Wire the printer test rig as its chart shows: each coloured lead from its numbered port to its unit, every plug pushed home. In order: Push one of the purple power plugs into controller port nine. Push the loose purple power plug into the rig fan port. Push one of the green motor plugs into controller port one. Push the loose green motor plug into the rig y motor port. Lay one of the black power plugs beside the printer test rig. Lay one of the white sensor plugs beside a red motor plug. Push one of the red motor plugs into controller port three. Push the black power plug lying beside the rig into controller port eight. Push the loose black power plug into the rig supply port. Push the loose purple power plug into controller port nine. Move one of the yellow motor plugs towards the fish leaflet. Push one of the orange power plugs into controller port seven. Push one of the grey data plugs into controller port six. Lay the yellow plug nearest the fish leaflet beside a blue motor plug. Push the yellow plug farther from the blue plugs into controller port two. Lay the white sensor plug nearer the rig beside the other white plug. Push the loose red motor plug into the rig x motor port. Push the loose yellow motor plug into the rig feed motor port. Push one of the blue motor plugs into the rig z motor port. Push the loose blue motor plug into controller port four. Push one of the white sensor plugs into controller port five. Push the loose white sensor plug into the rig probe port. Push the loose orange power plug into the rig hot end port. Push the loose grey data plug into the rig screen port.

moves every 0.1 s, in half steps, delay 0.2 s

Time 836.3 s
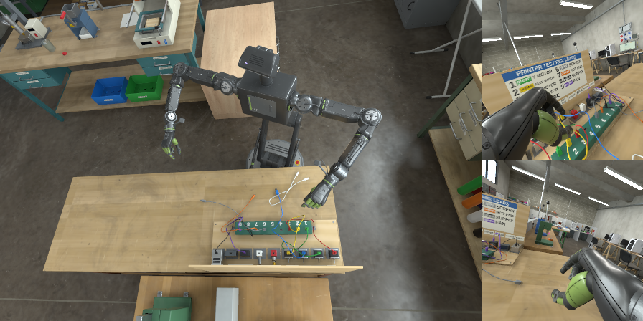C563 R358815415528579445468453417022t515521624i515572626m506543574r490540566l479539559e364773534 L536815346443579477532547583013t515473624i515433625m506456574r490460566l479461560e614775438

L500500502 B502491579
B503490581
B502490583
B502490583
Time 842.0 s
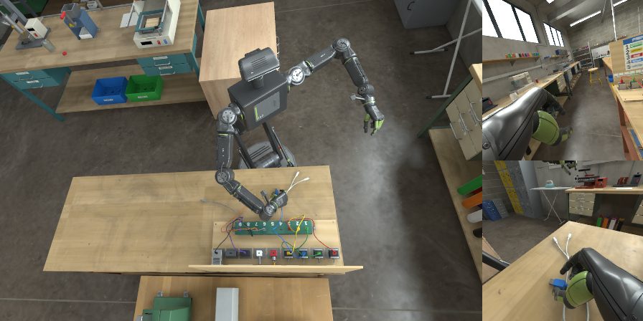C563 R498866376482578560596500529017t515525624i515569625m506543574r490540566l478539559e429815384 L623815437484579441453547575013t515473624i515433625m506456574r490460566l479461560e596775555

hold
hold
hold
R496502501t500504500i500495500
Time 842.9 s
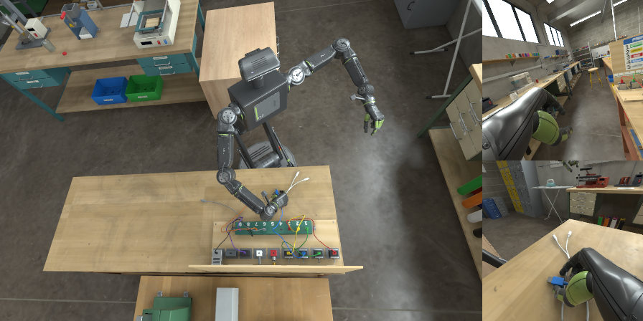C563 R498868375482578560595500530012t516528624i515567626m506543574r490540566l478539559e430815385 L623815437484579441453547575013t515473624i515433625m506456574r490460566l479461560e596775555

Rt499506500i501493500
Rt499506500i501494500
Rt499503499i500497499
Rt499511497i501489497m500500499r500500499
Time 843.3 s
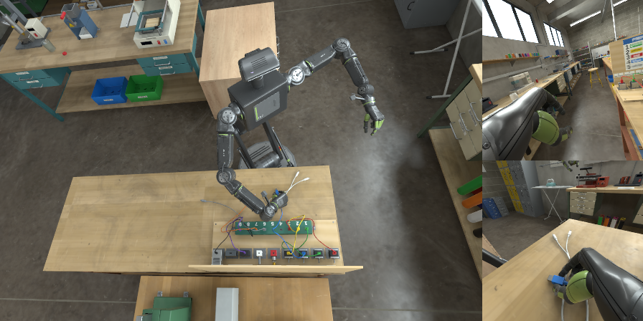C563 R498868375481578560595500530006t516531625i516560626m506543574r490540566l478539559e430815385 L623815437484579441453547575013t515473624i515433625m506456574r490460566l479461560e596775554

Rt500518494i503482494m500500497r500500497l501500497
Rt501522493i504479492
R495500503m500500497r500500497
R495494503t500521493m500500497r500500497l501501497
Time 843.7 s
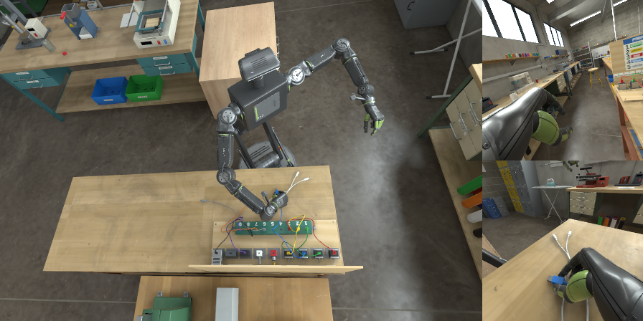C563 R498868375481578560595500530003t516532625i516558626m506543573r490540565l479539559e430815385 L623815437484579441453547575013t515473624i515433625m506456574r490460566l479461560e596775554

R496484501m500500497r500500497
R498474502t501518494i499483493m500500497r500500497
R498464502t502513497i498488496m500500497r500500497l500500498
R498462500t503511497i499490496m500500497l500500498
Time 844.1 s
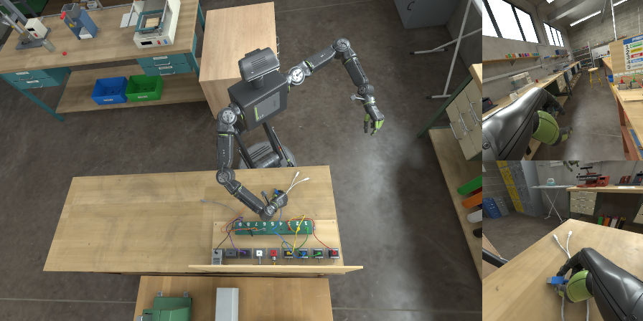C563 R498867375481578560595500530002t514533625i520558626m506544569r490540561l479540555e429815384 L623815437484579441453547575013t515473624i515433625m506456574r490460566l479461560e596775555

R498474500m500500497r500501498
R498490502l500501499
Rm500501498e501492496
Rr499501499
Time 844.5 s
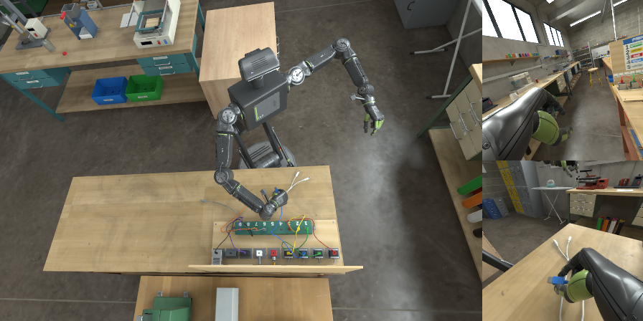C563 R498860375481578560596500530003t514533625i516559626m507544565r491540558l479540552e427813384 L623815437484579441453547575013t515473624i515433625m506456574r490460566l479461560e596775555

hold
R500496502498500500500t502513496i502487496r499501499l500501500
R506482509492502498500t502514496i502486496r500501499l500501499
R516466522487504495500m500500499
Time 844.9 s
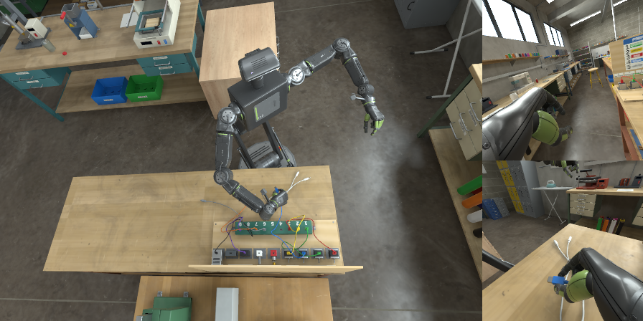C563 R498860375481578560595500530004t514533625i516559626m507545564r490541557l479541552e427812383 L623815437484579441453547575013t515473624i515433625m506456574r490460566l479461560e596775555

R530448535479506492500r500501499
R540436545475508491500r500501499
R550430543473508490500
R558432537471508490500
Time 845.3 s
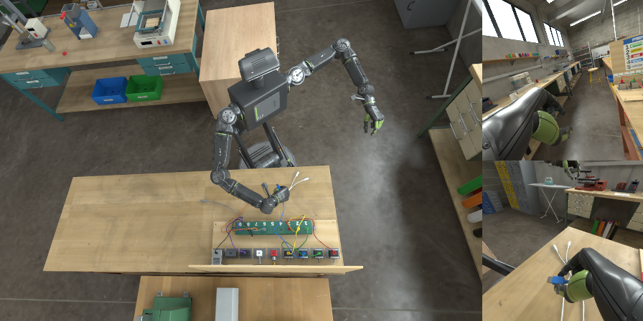C563 R503853380486585550596500526003t514533625i517559627m507545563r490542556l478542551e421808383 L623815437484579441453547575013t515473624i515433625m506456574r490460566l479461560e596775555

R568438528471508490500
R574446519473510492500
R578452510473510492500
R578456500471508492500e561468484
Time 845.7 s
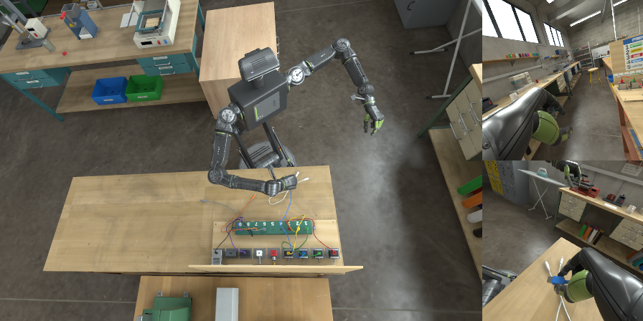C563 R515841386494594534598499521003t514533625i517559627m507545563r490543556l478542551e423804381 L623815437484579441453547575013t515473624i515433625m506456574r490460566l479461560e596775554

R572460478471508494500
R560464455471508494500t502516495i502483494
R539474432471510494500t502518494i502481492
R517482418471510494500t503520493i503479491
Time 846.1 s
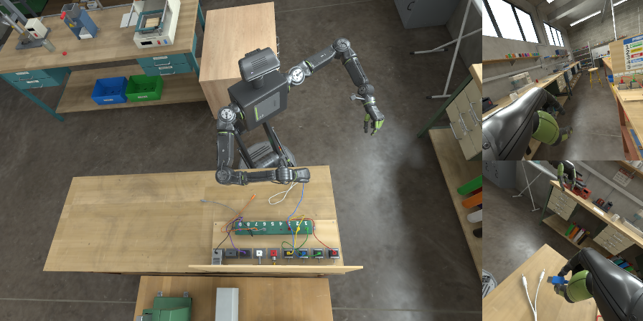C563 R532832385499599514599498515003t514533625i517559627m507545563r490543556l478542551e435798378 L623815437484579441453547575013t515473624i515433625m506456574r490460566l479461560e596775555

R500490412471510494500t503523492i504477491
R490494412471508494500t503525491i504475490
R481496412470508496500t503526490i503474488
R473498415470510496500t503519494i500481492
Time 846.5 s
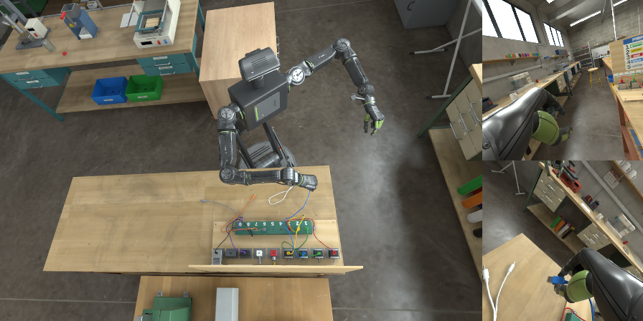C563 R538828368504600493600497509003t514533625i517558626m507545563r490543556l478542551e439794377 L623815437484579441453547575013t515473624i515433625m506456574r490460566l479461560e596775555

R464500417470510498500t505513496i499486495
R455500423470510498500e463494501
R443500429470510498500i502486495e453496502
R436502434470510498500e446500505
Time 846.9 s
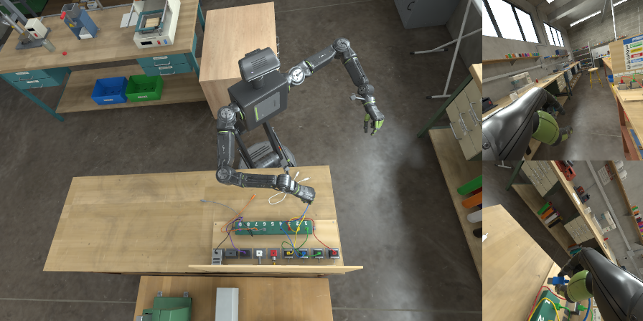C563 R532828346505595468600496502003t514533625i516559626m507545563r490543556l478542551e432793377 L623815437484579441453547575013t515473624i515433625m506456574r490460566l479461560e596775555

R431508439470510498500
R428510444469510500500
R422516453471508500500t501514496
R422522463471508500500
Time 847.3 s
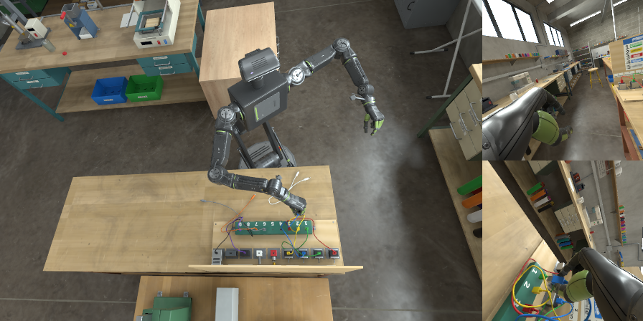C563 R521828332503587450600494496003t516533625i516559626m507545563r490543556l478542551e423793378 L623815437484579441453547575013t515473624i515433625m506456574r490460566l479461560e596775555

R434522476475508501500
R452518486482506500500t501515496i502485495
R475508495t500514496i501486495
R492502500
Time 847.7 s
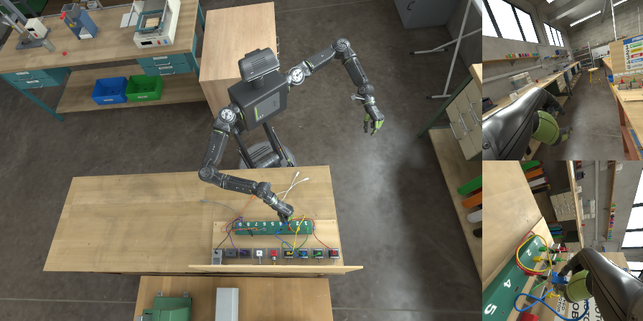C563 R504833323499574432599493491003t516533625i516559626m507545563r490543556l478542551e408797382 L623815437484579441453547575013t515473624i515433625m506456574r490460566l479461560e596775555

Ri502486495
hold
hold
hold
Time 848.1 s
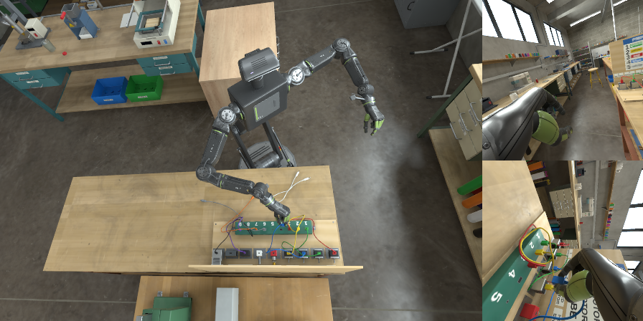C563 R502834322499572431599493491003t515533625i516559626m507545563r490543556l478542551e408797383 L623815437484579441453547575013t515473624i515433625m506456574r490460566l479461560e596775555

R496498501
hold
hold
hold
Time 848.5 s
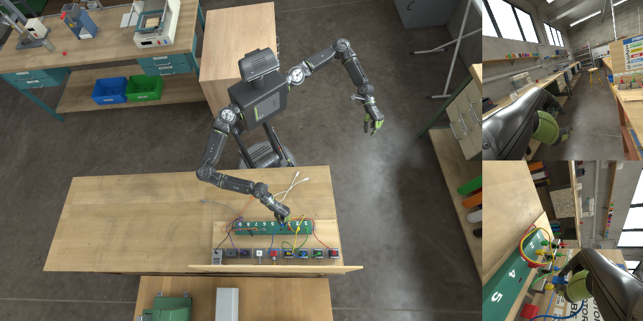C563 R502834322498572431599493491003t515533625i516559626m507545563r490543556l478542551e407797383 L623815437484579441453547575013t515473624i515433625m506456574r490460566l479461560e596775555

hold
hold
hold
R490518498
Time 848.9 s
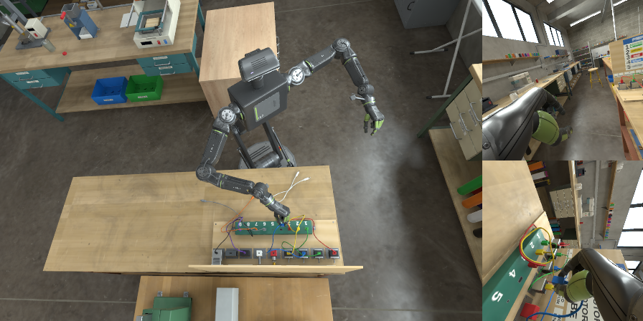C563 R502834322498572431599493491003t515533625i516559626m507545563r490543556l478542551e407797383 L623815437484579441453547575013t515473624i515433625m506456574r490460566l479461560e596775555

R486540497
R486552497
R492550498
R494542499
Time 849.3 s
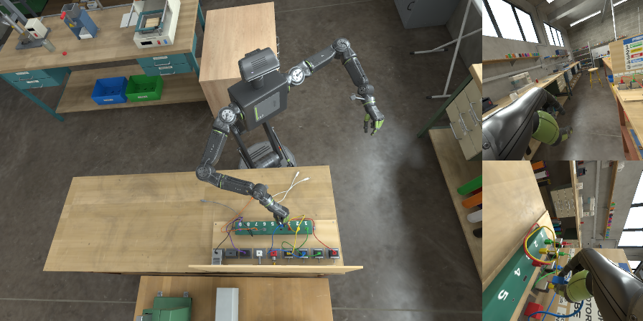C563 R501838322498572431599493490003t515533625i516559626m507545563r490543556l478542551e407799384 L623815437484579441453547575013t515473624i515433625m506456574r490460566l479461560e596775555

R498532502
R498516502
Rt500514496i503485495
R498498502
